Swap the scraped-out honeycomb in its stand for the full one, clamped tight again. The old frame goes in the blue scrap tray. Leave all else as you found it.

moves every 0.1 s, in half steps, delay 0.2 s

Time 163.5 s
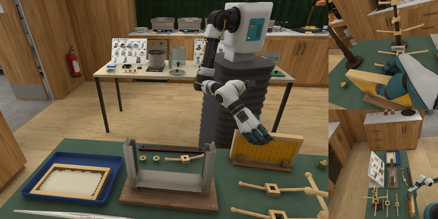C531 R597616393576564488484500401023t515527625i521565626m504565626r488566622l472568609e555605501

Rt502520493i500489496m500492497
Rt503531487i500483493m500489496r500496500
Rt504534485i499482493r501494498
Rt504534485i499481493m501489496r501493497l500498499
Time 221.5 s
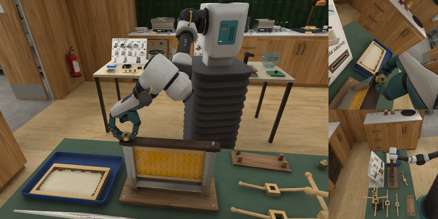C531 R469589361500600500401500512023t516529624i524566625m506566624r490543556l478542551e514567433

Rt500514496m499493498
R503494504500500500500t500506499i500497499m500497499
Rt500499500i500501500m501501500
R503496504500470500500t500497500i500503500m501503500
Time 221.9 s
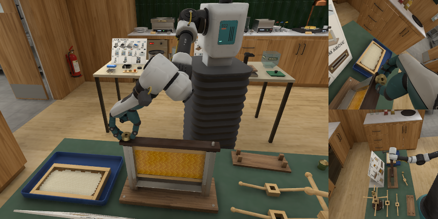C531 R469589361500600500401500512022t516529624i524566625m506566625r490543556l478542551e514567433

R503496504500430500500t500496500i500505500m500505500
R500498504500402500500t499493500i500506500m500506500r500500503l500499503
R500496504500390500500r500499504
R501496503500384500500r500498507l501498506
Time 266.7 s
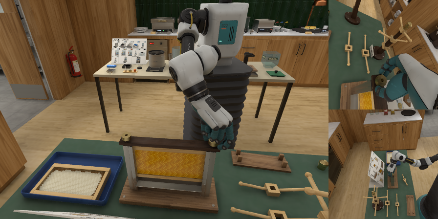C531 R534589354499600500582500443027t515525624i524568626m506567626r490540566l479539559e523576438

R503496504501522498500t500509497i499494498m500495497r500500498l500500499
R503496504500576500500t501516495i499491497m500491497r500500497l500500497
R502496505500606500500t501517495i499492498m500492497l501500497
R504494505500616500500t502518495i499492498r500500497
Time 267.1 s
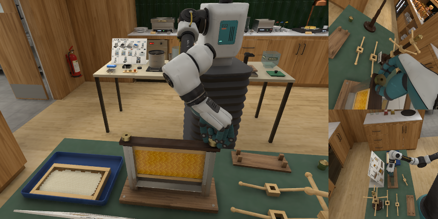C531 R533589354500600500588500453023t515527624i524566625m506564625r490540565l479539559e520570433

R505496503500618500500t504520494i498491497m499490496r500500497l501501497
R505496503500620500500t505522493i498490497m499489496
R505496503502616501500r500500497l500500498
R505496503502616501500i499490497r500501497l500500498
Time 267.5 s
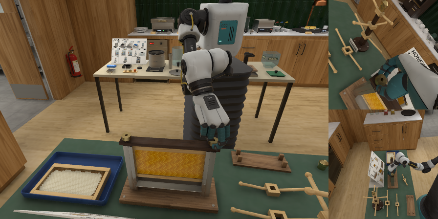C531 R533589354501600500525499403022t513527624i524565625m506564625r490540561l479540555e531582443

R505494503502618501500l500500498
R506494501501616503500
R506496501501616503500t505522493r500501498l500501499
R506494501502612501500
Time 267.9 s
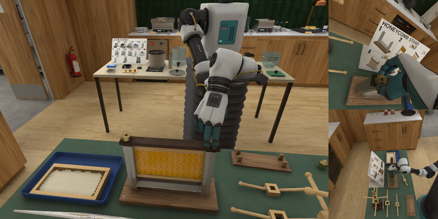C531 R533589354501600500445501417022t514528624i524565625m506564625r490541558l479540553e548581445

R504494500502586501500
R504494500501542503500t506522493i498489497r500501499l500501499
hold
hold
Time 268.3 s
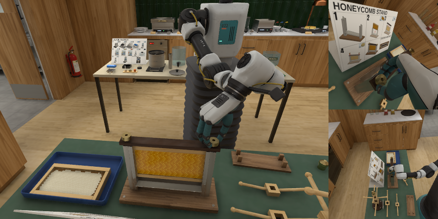C531 R533589354500600500405500469022t514528624i524565625m506564625r490541557l478541552e553570438

R501496503500500500500
hold
hold
hold
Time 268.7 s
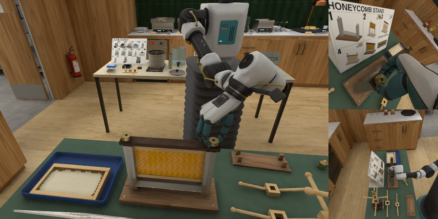C531 R533589354500600499404500471022t516528624i524565625m506563625r490542556l478542551e554569437

hold
R501496503500500500500
hold
hold
R502496501
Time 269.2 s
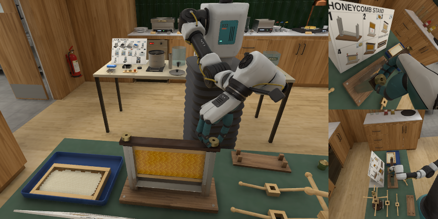C531 R533589355500600499404500471022t516527624i524565625m506563625r490542556l478542551e554570437

Rt502515496i499493498m500494498r500501500
R504494500t500504499i500498499m500499499r500501500
R505494498500488500500t500499500i500502500m500502500r500499500
R505496498501450498500t500497500i500504500m500503500r500499500
R504496500501410498500t501494500i500507500m500507500r500499501l500500501
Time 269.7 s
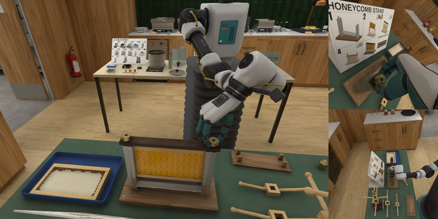C531 R533589354500600499404500471024t516527624i524566625m506564625r490543556l478542551e554570437

R503496504500390500500t500492500m500509500r500498503l500499504
R500496504499384502500t499495500i500504500m500508500r500499506l500499503
R498496504499384502500t499498500m500503500r500499504l501498505
R499496502497382501500r500500503l500500503
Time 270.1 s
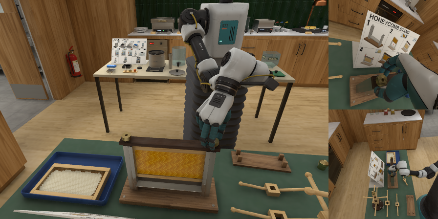C531 R534589354501600500440501420038t516520624i524573625m506573625r490540558l478541553e551578443

R502496501498384499500r500500502l500500503
R501498503500384500500t500505500i500496500m500495500r500500504l501499503
R501496503500384500500t500502500i500499500m500498500
R501496503501384498500t500506499i500498499m500498499
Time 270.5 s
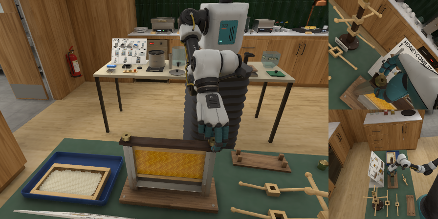C531 R534589354500600500510500400040t515519624i524573625m506574625r490540563l478540557e537583444

R501496503501382498500t499505500i500495500m500494500
R501496503501394498500t500502500i500499500m500499500
R501494503501434498500t500509498i499496500m500495499r500500498l500501499
R501494503501484498500t501517495i499493498m500494497r500500497l500500497
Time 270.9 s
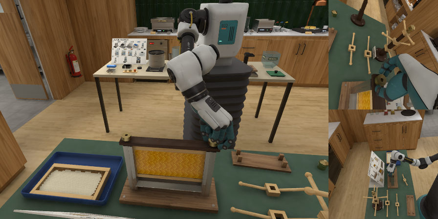C531 R533589354499600499586500449029t515525624i524569625m506569625r490540566l479539559e522574436

R503498504501546498500t502520494i499491498m500491497
R504496505500592500500t502520494i499491498m500492498r500500497l501500497
R506496505500614500500i499490497r500500497
R505496503500616500500i499490498m499492498l501501498
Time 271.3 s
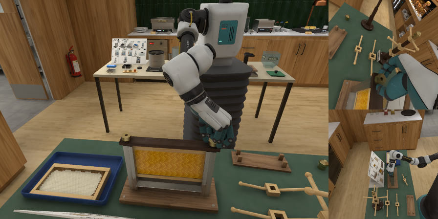C531 R533589354500600500584500446022t515529623i524567625m506565623r491540563l479539557e520571434

R506496501500618500500t504520494r500500497l500500498
R506496501500620500500t505520494l500500498
R506498501500620500500r499501497l500500498
R504498500500618500500
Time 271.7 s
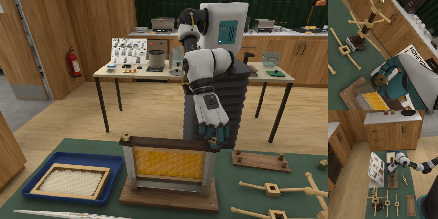C531 R533589354500600500518500402021t513528624i524566625m505564624r491540559l479540554e532582443

R504496500502618501500
R504496500501620503500t506521493r500501499l500501499
R505498498501616503500
R505496498499606502500t505516496i499493498m500495498
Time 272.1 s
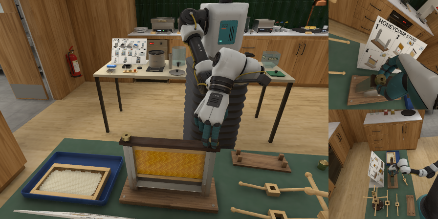C531 R533589354502600500439501421021t513528624i524566625m505564624r490541557l479540552e549580444

R503496499499572502500t502505499i500498499m500498499
R503496499499524502500t500499500i500501500m500501500r500499501l500499501
R503496499500464500500t500497500i500503500m500503500
R504498502500416500500t501496500i500505500m500505500
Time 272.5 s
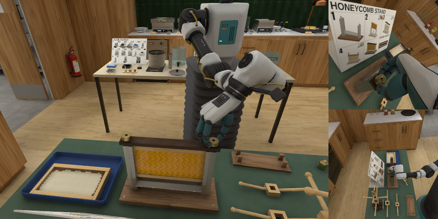C531 R534589354500600500405500470023t513527624i524566625m505565624r490541557l478541552e553569437

R503496504499392502500t502493500i500507500m501507500r500500502l500500503
R500496504499388502500m501507500r500501505
R498496504499384502500t501497501m501504501
R501496503498384499500r500500503l500500502
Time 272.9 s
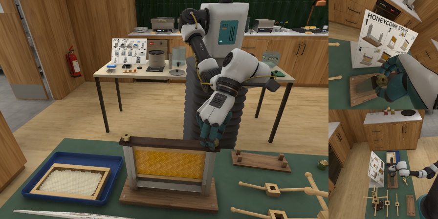C531 R534589354500600500438500422035t514521624i524572625m506572624r490540559l478540554e552577442

R501496503498382499500t501500500r500500502
R501496503500384500500t501505500i500496500m500496500r500499504l501499504
R501496503500384500500m500495500
R501494503501386498500t500509500i500492500m500491500
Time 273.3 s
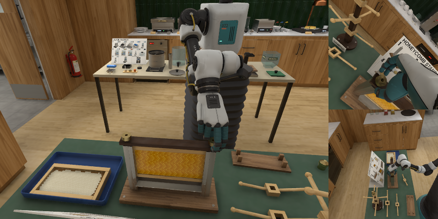C531 R534590354500600500516500401039t515520624i524574625m506574625r490541563l478540557e538583444

R501496503501384498500t500502500i500499500m500499500
R499496502501388498500t501509498i499497500m500496499r500501498l500501499
R502494501501424498500t501516495i499494498m500494497r500500497l500500497
R501494503501472498500t502522493i499491497m500491496l501500497
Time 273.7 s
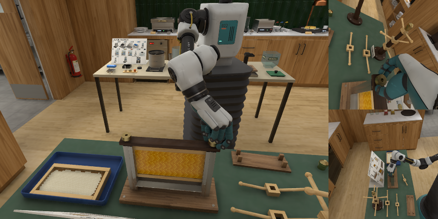C531 R533589354499600500584500446028t515525625i524568625m506568625r490540566l479539560e523575437

R503496504500532500500r500500497l501500497
R504494505500580500500t500520494i499490498m500492498r500500497
R505494503500608500500l500500498
R504496502500616500500r500500497l500500498
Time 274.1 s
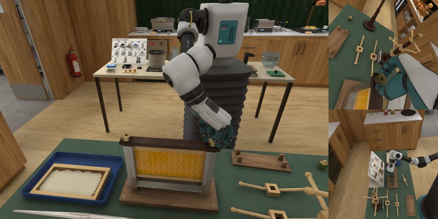C531 R533590354500600500587500451022t516529624i524567624m506565624r491540563l479539556e521570434

R504496500500616500500t503520494l500500498
R504496500500618500500
R504496500500620500500t504521493i498492498m499492497r499501497l500501498
R504496502499620502500
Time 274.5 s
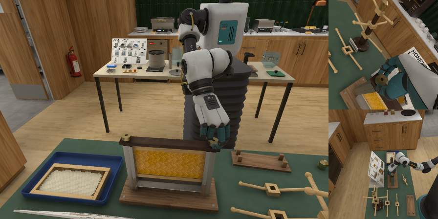C531 R533589354500600500535500406022t514528624i524565625m507565625r491540560l479539554e531582443

R504496502501618503500
R503496499501616503500
R503496499502618501500t505521493i499491497r500501499l500501499
R503496499501612503500
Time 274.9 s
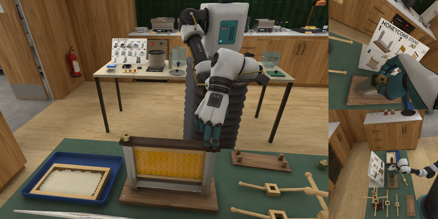C531 R534589354501600500444501417022t514529624i523566625m506565625r490541557l479540552e548581444

R502496501501580503500
R502494501499538502500r500502499l500501500
hold
hold
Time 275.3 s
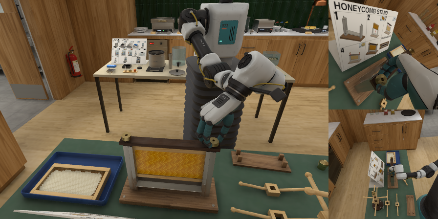C531 R534590354501600500405501469022t515529624i524566625m506565625r490542556l478541551e553570437

R501496503500500500500
hold
hold
R502496501
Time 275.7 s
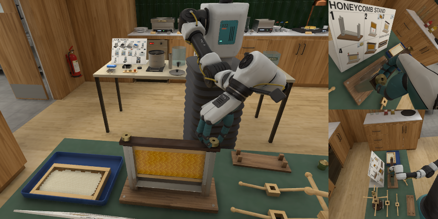C531 R534590354501600500405501470022t515529624i524566625m506565625r490543556l478542551e553569437

hold
R501496503500500500500
hold
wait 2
R502496501499504502500t502513496i499495498m500495498
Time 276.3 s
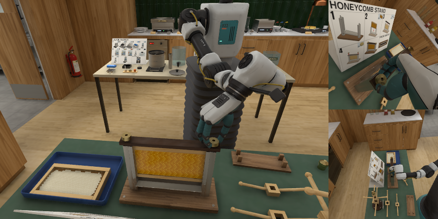C531 R534590354501600500405501470022t516529624i524566625m506565624r490543556l478542551e553569437

R503494499499498502500t500502500i500499500m500499500
R503496499499460502500t500498500i500502500m500502500
R502496501500416500500t500497500i500504500m500504500
R501496503500392500500t500493500i500507500m500507500r500499501l500499501
R500496504498384499500t500493500m500507500r500499502l500500503
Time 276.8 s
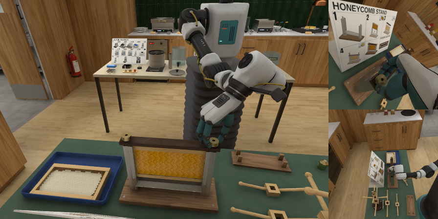C531 R534589354500600500408500461024t515527624i524566625m506566625r490543556l478542551e553571438

R501496503497386501500m500504500r500498506l500499504
R501496503497384501500t500498500r500499504l501498506
R502496501500384500500r500499507
R501496503500384500500t500505500i500497500m501496500r500499505l501498504
